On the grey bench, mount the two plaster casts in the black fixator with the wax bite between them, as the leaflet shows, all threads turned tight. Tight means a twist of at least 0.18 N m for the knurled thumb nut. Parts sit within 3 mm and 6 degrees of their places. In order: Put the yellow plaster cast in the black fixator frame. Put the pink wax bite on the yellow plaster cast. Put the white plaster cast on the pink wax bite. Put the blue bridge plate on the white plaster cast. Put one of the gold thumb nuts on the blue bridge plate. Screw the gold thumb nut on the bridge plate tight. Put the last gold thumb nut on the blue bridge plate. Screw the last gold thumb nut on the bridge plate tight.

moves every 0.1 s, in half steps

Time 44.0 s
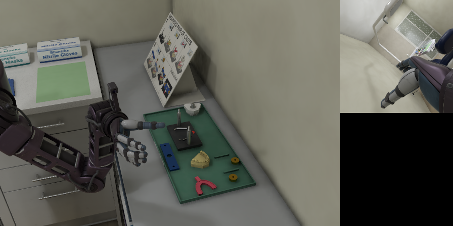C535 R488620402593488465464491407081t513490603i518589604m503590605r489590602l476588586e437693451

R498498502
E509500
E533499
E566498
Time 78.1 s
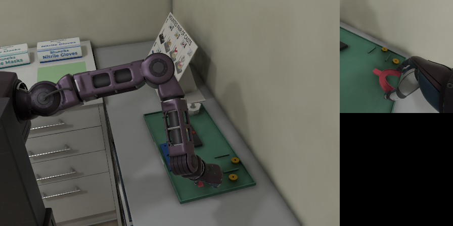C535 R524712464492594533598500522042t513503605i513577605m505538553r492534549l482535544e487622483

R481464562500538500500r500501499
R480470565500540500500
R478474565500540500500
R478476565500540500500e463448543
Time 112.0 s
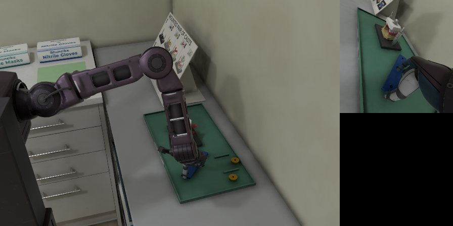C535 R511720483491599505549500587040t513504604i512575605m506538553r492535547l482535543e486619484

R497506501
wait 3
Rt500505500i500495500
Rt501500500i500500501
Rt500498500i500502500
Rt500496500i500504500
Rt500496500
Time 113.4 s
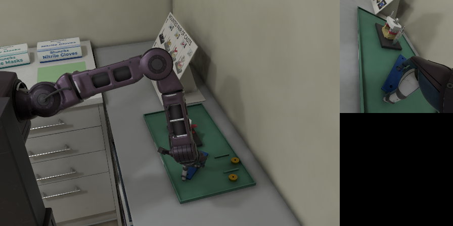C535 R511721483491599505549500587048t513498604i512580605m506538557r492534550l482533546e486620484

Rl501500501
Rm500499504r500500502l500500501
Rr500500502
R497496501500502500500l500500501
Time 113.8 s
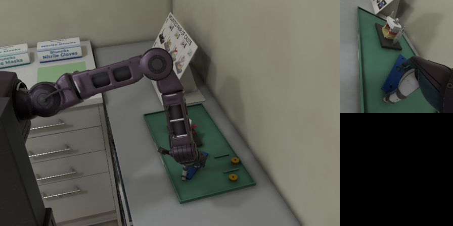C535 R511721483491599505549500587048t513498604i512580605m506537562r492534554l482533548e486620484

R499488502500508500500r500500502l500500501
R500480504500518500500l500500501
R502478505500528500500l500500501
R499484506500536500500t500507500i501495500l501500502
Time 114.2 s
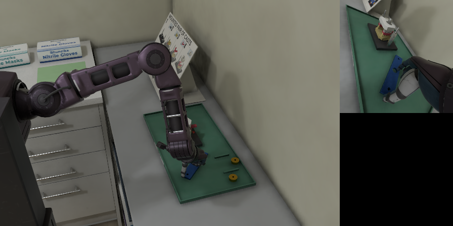C535 R511718483492599507561500580047t513498604i512580605m506537562r492534556l482533549e485617486

R501488507500538500500t500512500i501489500l501500501
R501490507500538500500i500489500e490488522
R501490507498538499500t500504500i500497500r500500499
R500492509498540499500t500502500i500497500
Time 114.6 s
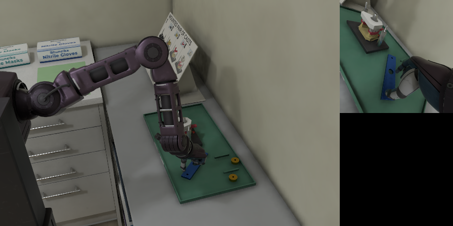C535 R512716485494599508579500561032t513509604i513570606m506537562r492534555l482533550e483614489

R502492510500540500500t500502500i500497500
R503492508501538498500t500507500i500491499m500500498r500500498l500500498
R501492507501538498500t500502500i500498500m499500500r500500501l499500500
R501492507500538500500t500499500i500502500r500500501l500500501
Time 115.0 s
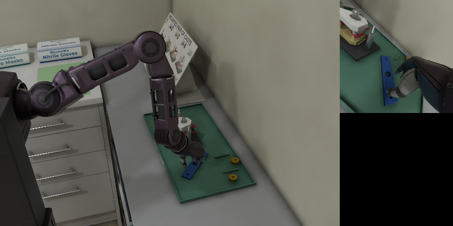C535 R513715486497599510593500537025t513513604i513565605m505537562r492534555l482533549e481611492

R501490507500540500500i500504500m500500501
R501492507500540500500t500498500
R500492509500538500500
R500492509500538500500e487490518
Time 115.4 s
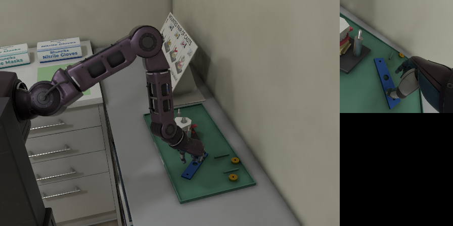C535 R514713488499599511599500511029t513510604i513568605m505537562r492534556l482533550e479608496

R503492508498538499500e486490522
R501492507498540499500
R503490508500540500500
R501492507500538500500
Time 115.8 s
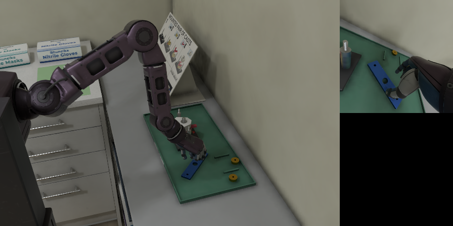C535 R515712489502599510599500484029t513510604i513568605m505537562r492534556l482533550e475606501

R501492507500538500500
R501492507500538500500
R501492507500536500500
R501494507500530500500
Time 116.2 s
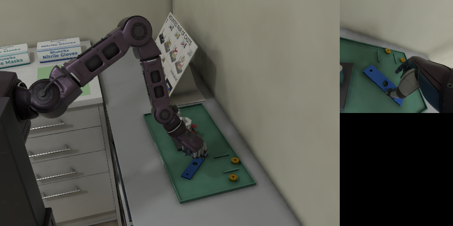C535 R515711490504599510593500462029t513510604i513568605m505537562r492534556l482533550e470606509

R499494506500524500500
R498496504500516500500
hold
hold
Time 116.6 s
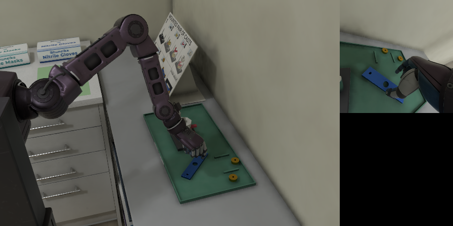C535 R515710491505599509587500451029t513510604i513568605m505537562r492534556l482533550e467607514

hold
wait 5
R498498499500502500500
R499498497
hold
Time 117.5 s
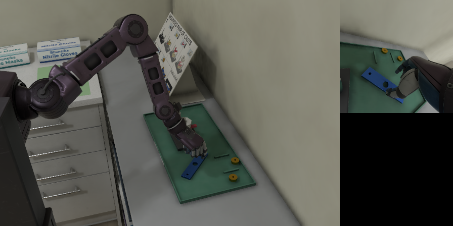C535 R515710491505599509587500451029t513510604i513568605m505537562r492534556l482533550e467607514

hold
hold
R499524502e512522499
R501546503e520544500
R501552503e522552499
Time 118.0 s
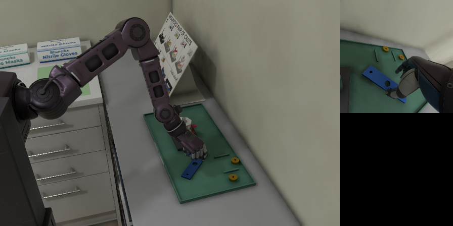C535 R516714491505599509587500451029t513510604i513568605m505537562r492534556l482533550e469611514

R500538500
R498526499
R496518498
hold
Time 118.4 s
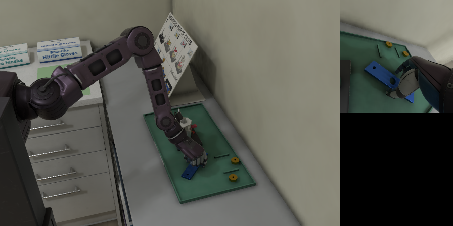C535 R516721491505599509587500451029t513510604i513568605m505537562r492534556l482533550e471617514

hold
hold
Rt500506500i500495500
hold
Ri500495500
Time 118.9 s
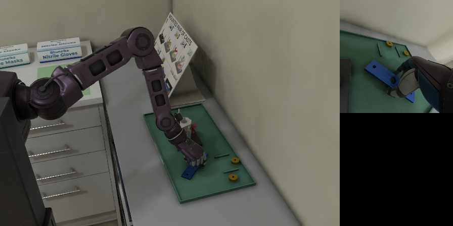C535 R516721491505599509587500451024t513514604i513564605m505537562r492534556l482533550e471617514

Rt500505500i500495500
Rt500504500i500495500
Rt500504500
Rt500499500i500496500
Rt500504499r500500499l500500499
Rt500509498i501492498m500500498r500500498l500500498
Rt501510498m500500497r500500497
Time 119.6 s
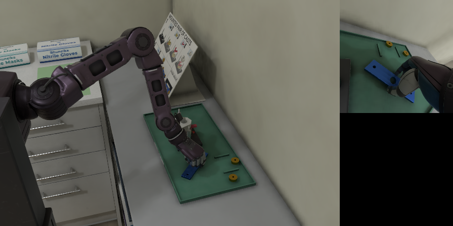C535 R516721491505599509587500451019t513517604i513559605m506537561r492534554l482533549e471617514

Rt501511498i501491498l501500498
Rm500500497r500500498l501500498
Rm500500497r500500498
Rr500500498l500500498
hold
Rm500500497r500500498l500500498
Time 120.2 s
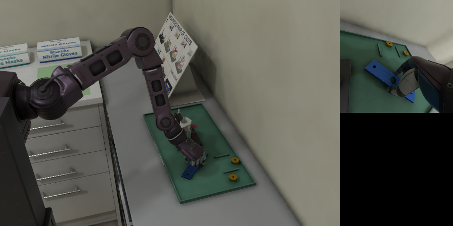C535 R516721491505599509587500451018t513517604i513559605m506537557r492534551l483533546e471617514

R498492499
R498478499t500509499r500500498l500500498
R498458499m500501498r499501498l500501498
R497436501
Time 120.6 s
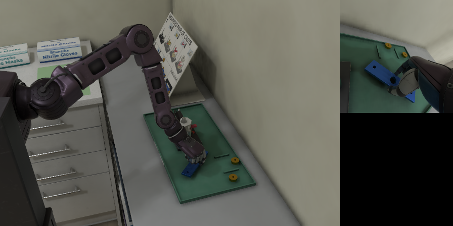C535 R516719491505599509587500451018t513517604i513559605m506537554r492534549l482533544e470614514

R496416505498498499500
R496402509498494499500
R494404524500486500500t501509498r500501499l500501499e458418486
R489420543500474500500e462428481
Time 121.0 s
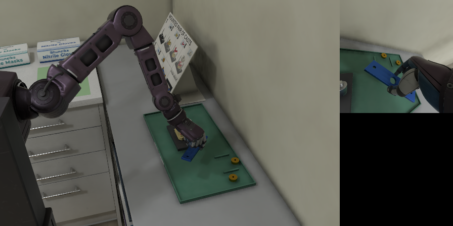C535 R515700493505599509589500455019t512517604i513559605m506538553r491535548l482534543e462599513

R487446560500466500500e468450488
R487470564500462500500
R485486568500460500500
R486494566500460500500
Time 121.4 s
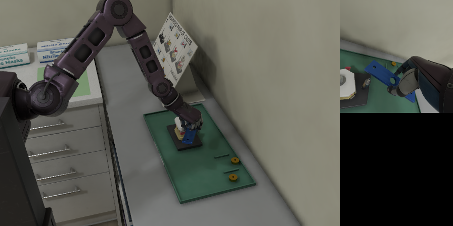C535 R513693506502599510598500478019t513517604i513559605m506538553r492535547l482535542e457591511

R485496568500462500500
R486498566500462500500
R484500565500462500500
R484500565502462501500
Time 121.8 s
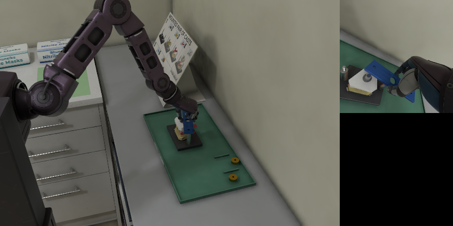C535 R510693519500600509600500504019t513517604i513559605m506538553r492535547l482535542e456590512

R486500562502464501500
R488502552502468501500
R492508538500476500500
R494514524501486498500
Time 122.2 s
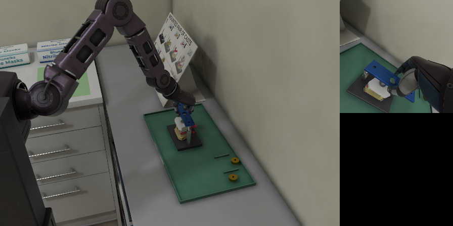C535 R508693529497600509597500525019t513517604i513559605m506538553r492535547l482535542e457591511

R495514511
R497508503502498501500
hold
hold
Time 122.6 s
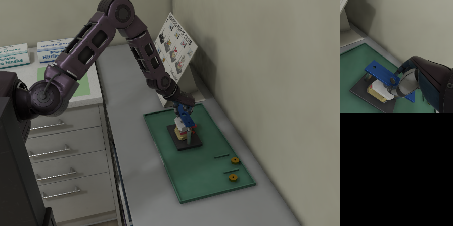C535 R508696531497599510596500528019t513517604i513559605m506538553r492535547l482535542e458592512

hold
hold
hold
hold
R496498498502500496500
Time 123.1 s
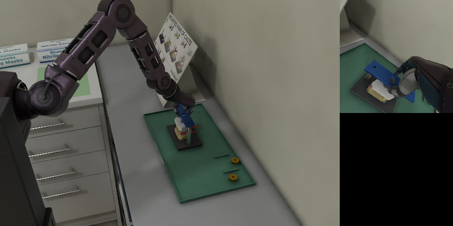C535 R508696531497599510596500528019t513517604i513559605m506538553r492535547l482535542e458592512

R496498500503500493500
R494500499504500491500
R494502499504500491500
R495502498505500494500
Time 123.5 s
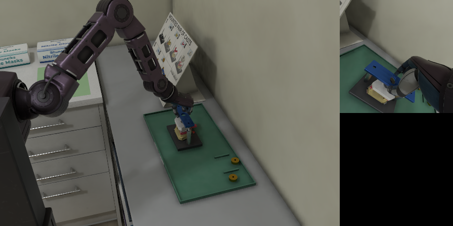C535 R507696531503599513596494528019t513517604i513559605m506538553r492535547l482535542e457593514

R498500499
R498502499
R498502499
R498504499
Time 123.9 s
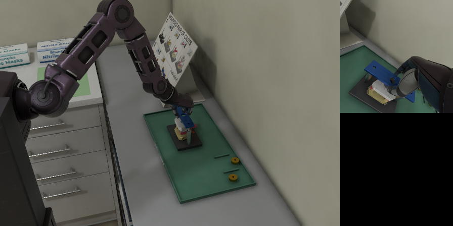C535 R507697531503599514596493528019t513517604i513559605m506538553r492535547l482535542e457594514

R498504499
R498506499
R498508499
R498510499
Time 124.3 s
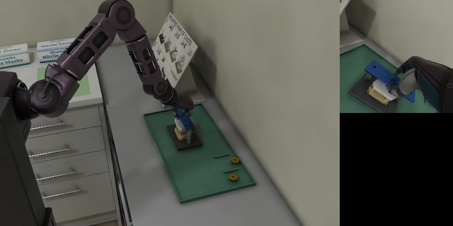C535 R507698531503599514596493528019t513517604i513559605m506538553r492535547l482535542e458596515

R498510499
R498510499
R498510499
R498508499
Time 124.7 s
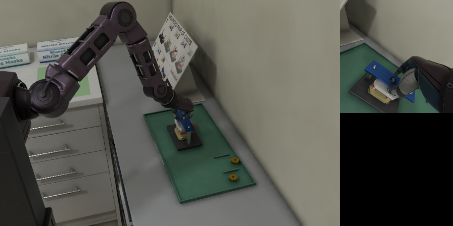C535 R507701531503599514596493528019t513517604i513559605m506538553r492535547l482535542e459598516

R496508498
R496506498
hold
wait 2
Rt501505499i501495499
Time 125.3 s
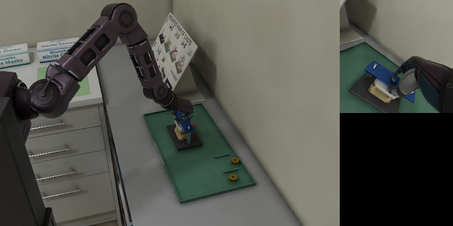C535 R507702531503599514596493528019t513517604i513560605m506538553r492535547l482535542e459599516

Rt499500500i500499500
Rt500498500i500502500
Rt500496500i500504500
Ri500504500
Rt500498500
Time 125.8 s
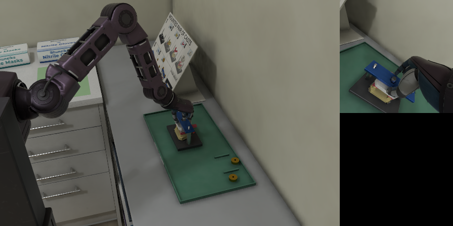C535 R507702531503599514596493528025t513513604i513564605m506538553r492535547l482535542e459599516

Ri500502500m500499504r500500503l500499503
Rm500500505r500499503
Ri500501500m500500505r500499506l500498505
Ri500501500m500500505l500499502
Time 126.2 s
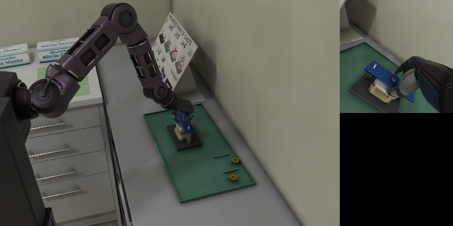C535 R507702531503599514596493528026t512513604i513565605m506537558r492534552l482533546e459599516

Rm500499504r500499504
Rm500499504r500500502l501500501
Rr500500502
R498494499
R498474499l500500501
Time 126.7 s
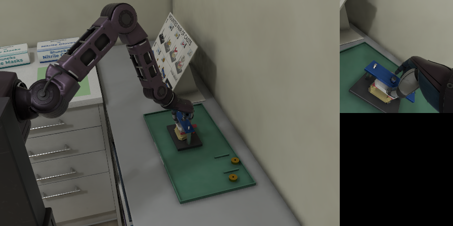C535 R507702531503599514596493528025t512513604i512566605m506536562r492534555l482533548e459599516

R498456499l500500502
R498462499
R498482499
hold
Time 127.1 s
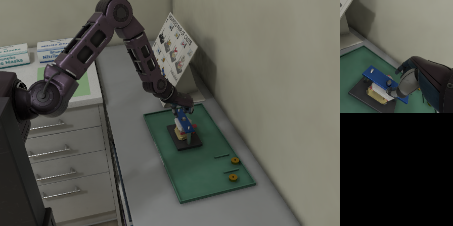C535 R507695531503599514596493528025t512513604i512566605m506536563r492534555l482533550e457594515

hold
hold
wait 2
R496498500
hold
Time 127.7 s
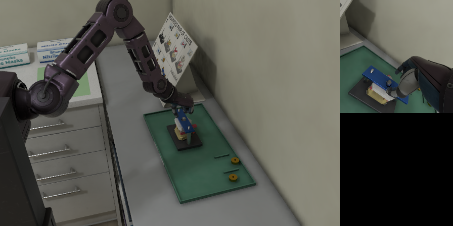C535 R507696531503599514596493528025t512513604i512566605m506536563r492534555l482533550e456594515

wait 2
Rt500499500i500501500
Rt500494501i501507501m499501509
Rt500486501i504516501m498512529
Rt500480499i505518500m499537540
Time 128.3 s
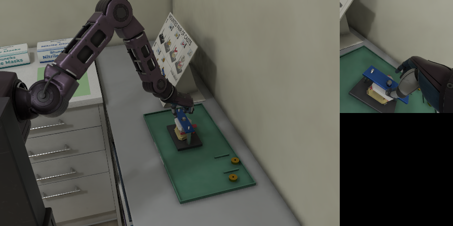C535 R507696531503599514596493528035t512507605i514573606m505537573r492534555l482533550e456594515

Rt500482498i505515498m500549532
Ri504509498m501542515
Rm502524503
Rm501509500
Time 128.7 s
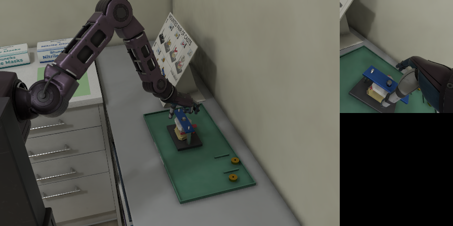C535 R507696531503599514596493528081t512490603i519587605m505587606r492534555l482533550e456594515

hold
hold
R502482495500506500500t500503501i500498501m500499500
R510468487500514500500t500508502i500496501m500496500r500500498l500500499
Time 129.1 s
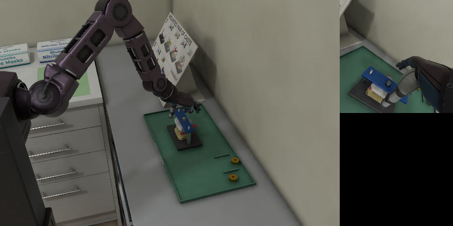C535 R508694530503599514596493526081t512491604i519588605m505589606r492534555l482533550e456593515

R521472478500526500500t500510501i500490501m500490500r500499500l500500501
R528492471502534501500t500513500i500488500m500489499r500500501
R534506467502538501500t500510500i501489500m500489500r500500501l500500501
R537510466502540501500t500510500i501490500m500488500e510522511
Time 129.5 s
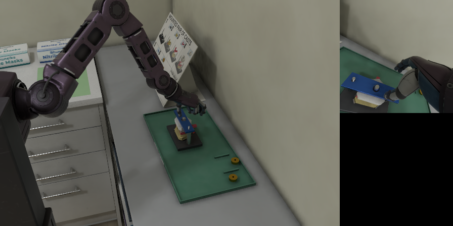C535 R514692525506599514600494503059t512504605i520574605m505576605r492534556l482533550e454593516

R535512465502540501500t500513500i500488500m500488500e510524513
R535512465504540502500t500506500i500489500m500488500e508530517
R533514464504538502500t500504500i500496500m500495500e506534520
R534514467502538501500t500503500i500497500m500496500e506536520
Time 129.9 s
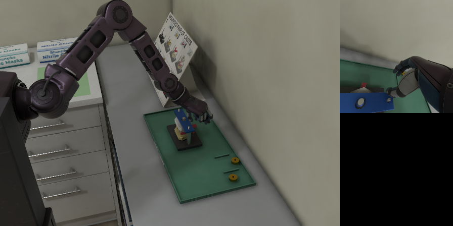C535 R521695518508599514597496476039t512513605i520564606m505565605r492534556l482533550e456598519

R534514467502540501500
R534512467502540501500t500501500
R533512464503540499500t501505499i500496499m500496499r500500499l501500499
R535514465503538499500t500501500i500500499m500499500r500500499
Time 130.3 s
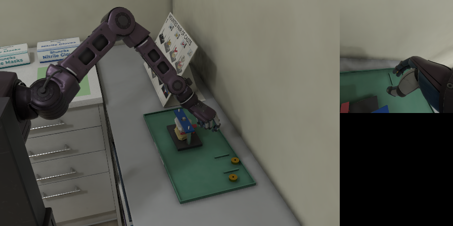C535 R529698512511598513587496451032t513516604i520561605m505562605r492534555l482533550e457606523

R535514465503538499500i500501500r500500501
R534514467503538499500r500500501
R534512467503540499500m500501500
R535512465503540499500l500500501
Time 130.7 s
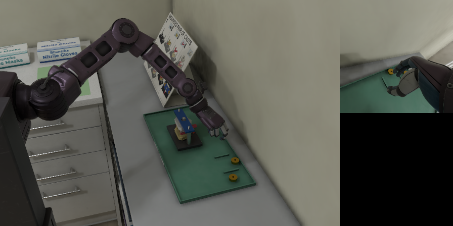C535 R536701505515598511571498429034t513516605i520563605m505562605r492534556l483533550e459616526

R535514465503538499500
R535514465503538499500
R535516465503540499500
R532516466503538499500
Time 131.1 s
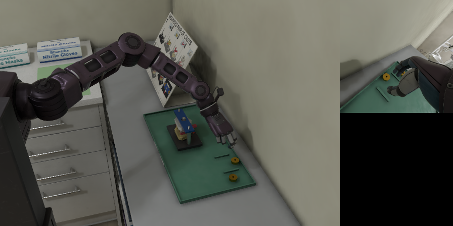C535 R544704499518598509549499413034t512516605i520563605m505563605r492534556l482533550e463628525

R529516469503536499500
R525514474503530499500
R517518481501520498500
R510520487501512498500
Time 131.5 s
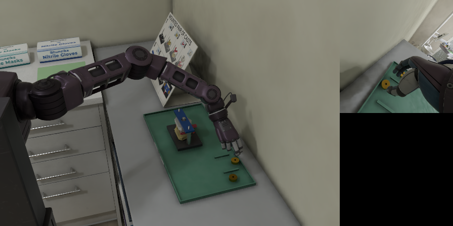C535 R549708494520598506533499406034t512516605i520563605m505563605r492534556l482533550e469637520

hold
hold
hold
R497498501500500500500
R498500499
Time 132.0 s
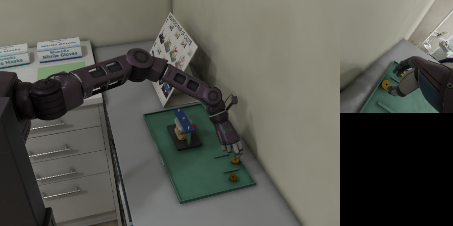C535 R549709494520598506531500405034t512516605i520563605m505563605r492534556l482533550e469639519

hold
hold
hold
R501522503
